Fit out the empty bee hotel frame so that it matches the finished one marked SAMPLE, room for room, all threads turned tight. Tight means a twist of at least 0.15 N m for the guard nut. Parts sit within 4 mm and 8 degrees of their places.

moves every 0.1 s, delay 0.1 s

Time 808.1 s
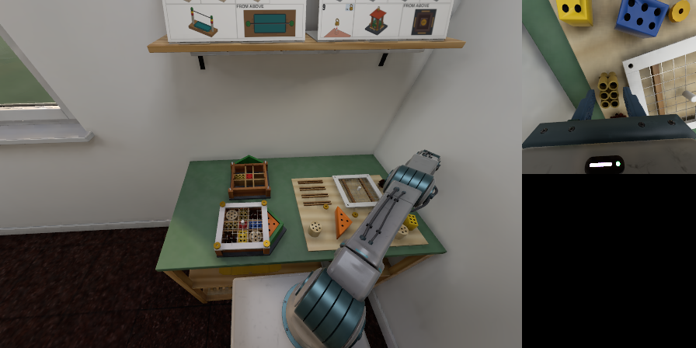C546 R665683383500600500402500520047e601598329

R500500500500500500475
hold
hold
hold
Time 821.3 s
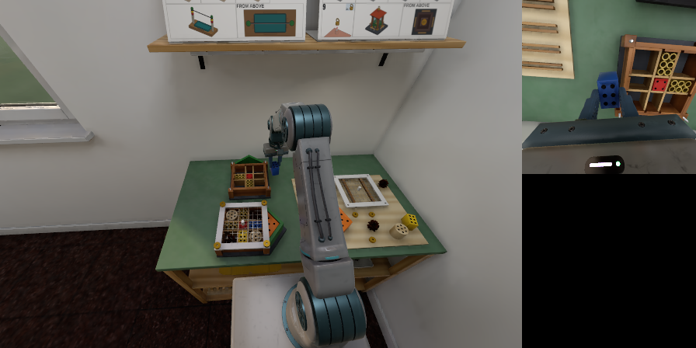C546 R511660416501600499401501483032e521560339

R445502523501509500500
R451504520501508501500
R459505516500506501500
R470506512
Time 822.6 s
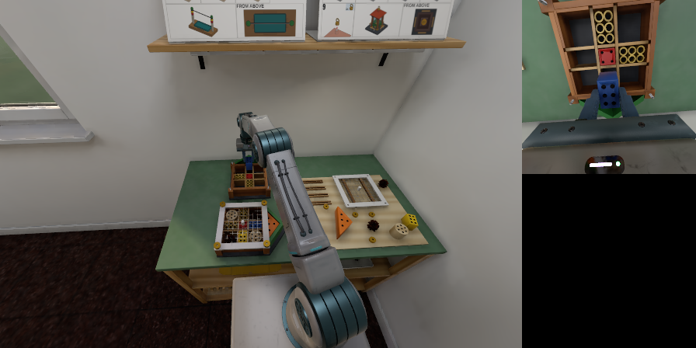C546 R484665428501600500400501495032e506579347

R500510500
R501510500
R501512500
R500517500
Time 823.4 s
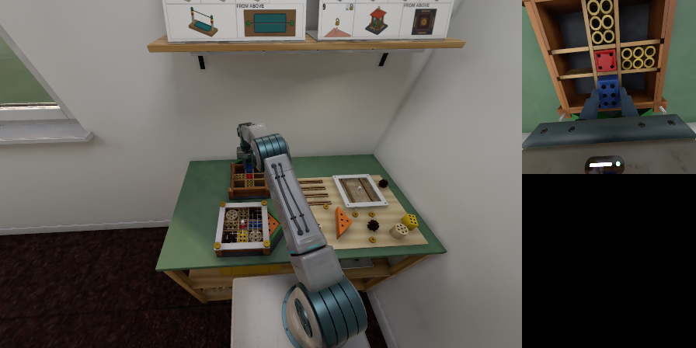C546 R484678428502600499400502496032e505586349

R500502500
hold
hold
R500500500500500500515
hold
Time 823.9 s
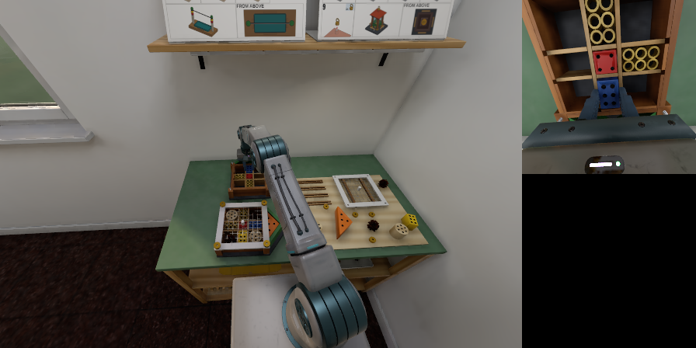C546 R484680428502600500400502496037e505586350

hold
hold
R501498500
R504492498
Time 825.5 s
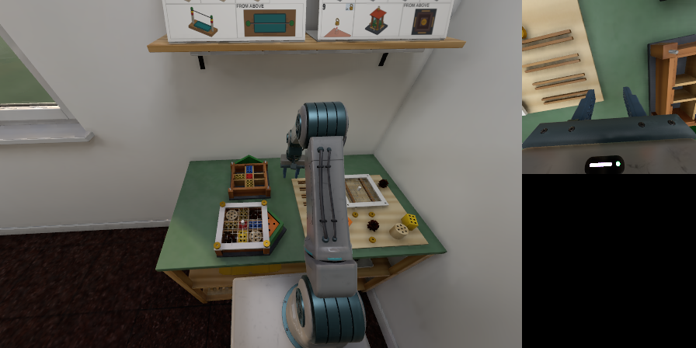C546 R543670402501600500400501507047e535554335

R558497476500504500500
R558498475500504500500
R558498475499503500500
R558499476499503500500
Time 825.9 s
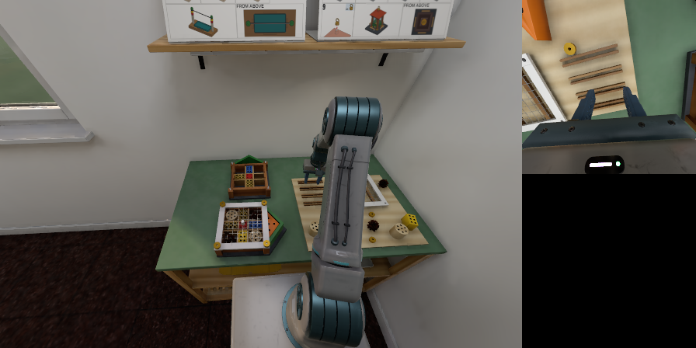C546 R565669392501600500401501512047e544550331

R558499476500503499500
R557499476500503499500
R557499476500503500500
R558500476500504500500
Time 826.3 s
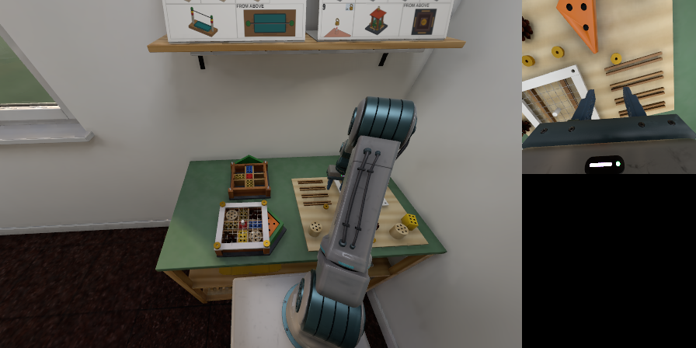C546 R593669380501600500401501517047e560549325

R558500475500504500500
R557500475500503500500
R558501476500503500500
R558501476500504500500
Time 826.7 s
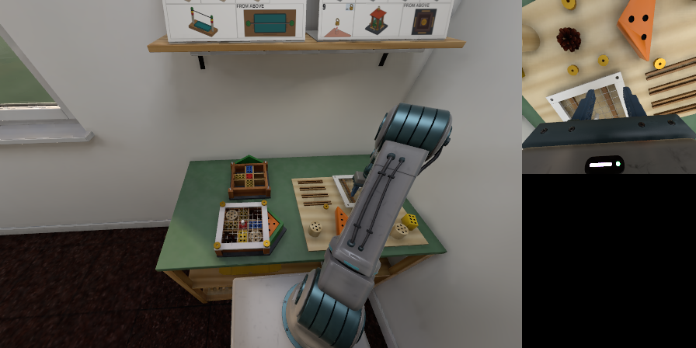C546 R617669369500600500402500522047e573551321

R558502476500504500500
R558502475500503500500
R557503475500503500500
R556504476501503499500
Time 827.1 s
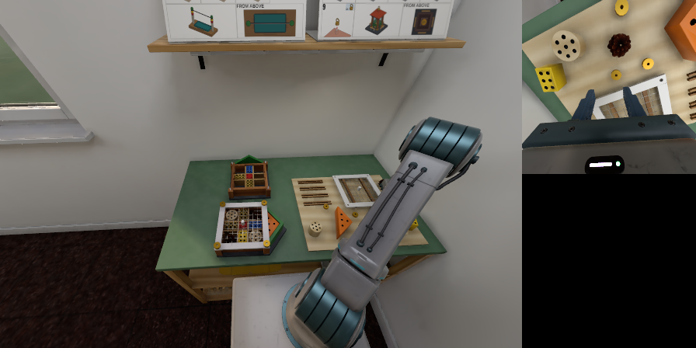C546 R639670360500600500403500526047e583556317

R553505477500503499500
R546506480500502500500
R537508484500501500500
R526509489
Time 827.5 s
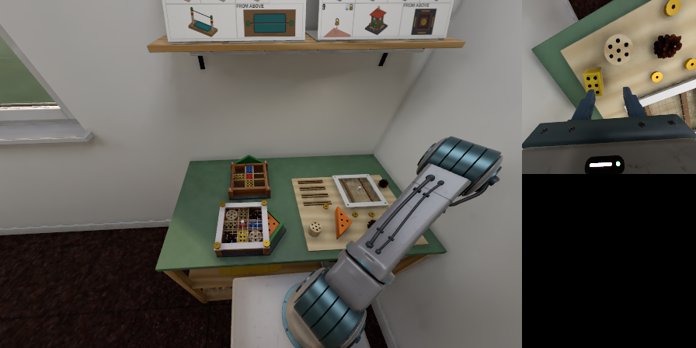C546 R662673350500600500405500530047e598566312

R516509494
R507506497
hold
hold
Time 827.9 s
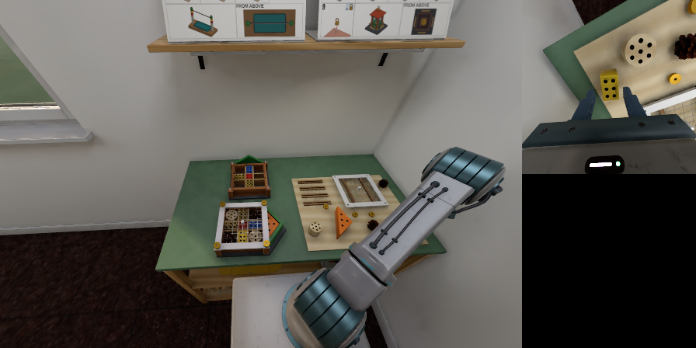C546 R666675348500600500405500530047e601569312

hold
R499507501
R499514502
R499517502
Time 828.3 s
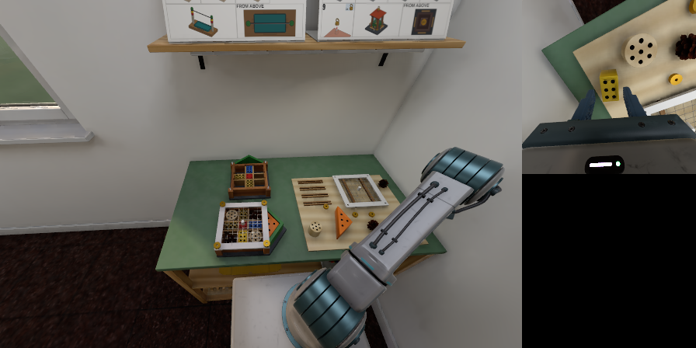C546 R666677348500600500405500530047e601570312

R500515501
R500508500
R500503500
hold
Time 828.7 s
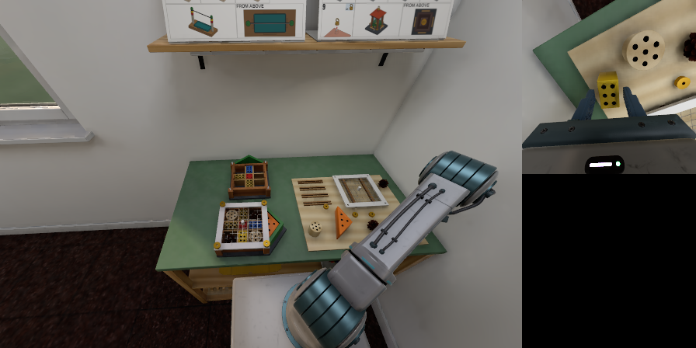C546 R666682348500600500405500530047e602573313

hold
R500500500500500500475
hold
hold
hold
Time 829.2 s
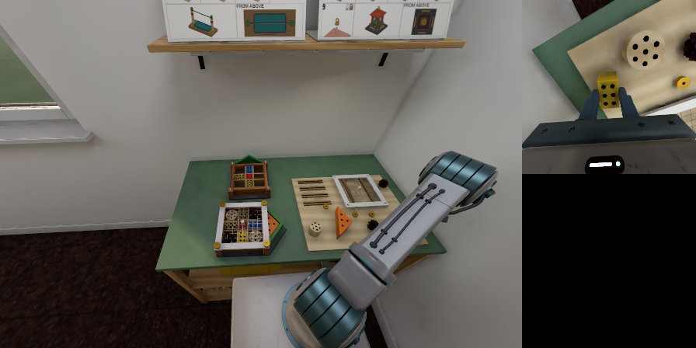C546 R666682348500600500405500530032e602573313

R500498500
R499490500
R495481501500498500500
R479479508500493500500
R462482515500487500500
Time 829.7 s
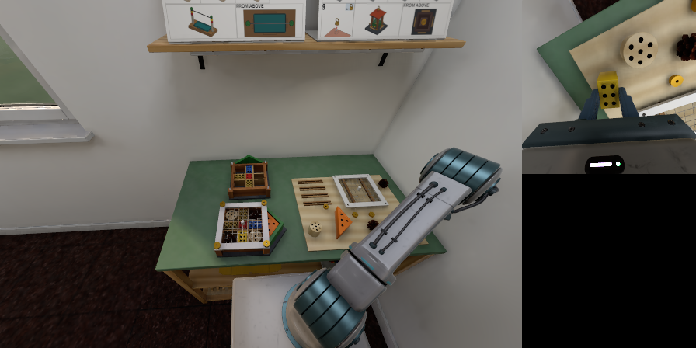C546 R662676350500600500403500525032e599568313

R449486520500483500500
R444488522500481500500
R443489522499481500500e468476508
R442490522499481500500
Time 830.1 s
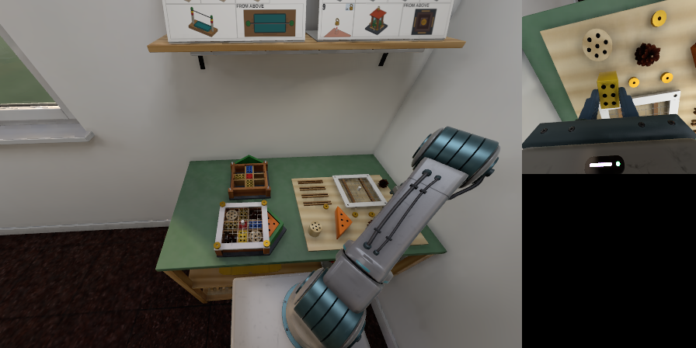C546 R639671359500600500400500499032e586557315

R442491522500480500500
R443492522500480500500
R443492522499481501500
R442493523499481500500
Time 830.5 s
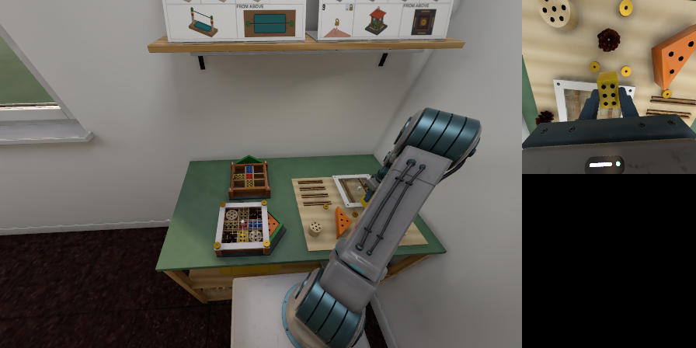C546 R615667369500600500405500470032e574549317

R442493523500481500500
R442493522500480500500
R442493522500480501500
R442494522500481501500
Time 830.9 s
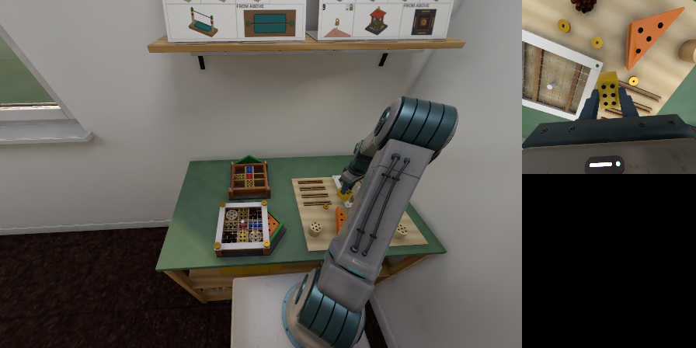C546 R590664379501600500417500444032e564546319

R442495522500481500500
R442495522500480500500
R443495522500480500500
R443495522500481500500
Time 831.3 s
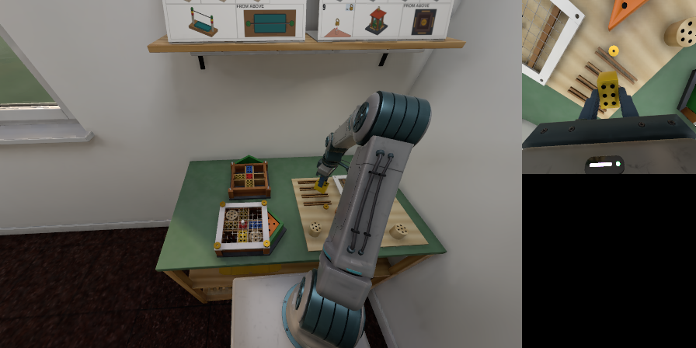C546 R568663387501600500435500424032e557545322

R442496523500481500500
R442496523500481500500
R442496522500480500500
R442497522500480500500
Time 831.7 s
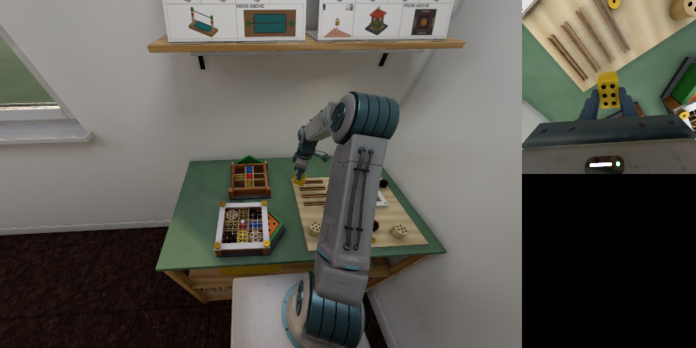C546 R541661398501600499463500407032e545548329

R442498523501481500500
R443499522501481501500
R444500521500481501500
R447501521500482500500
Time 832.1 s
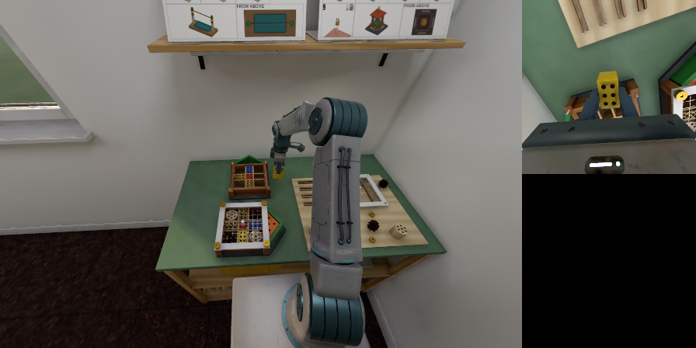C546 R516660408501600500491500400032e536555336

R454503518500487500500
R462505514501492500500
R474507510
R484508507
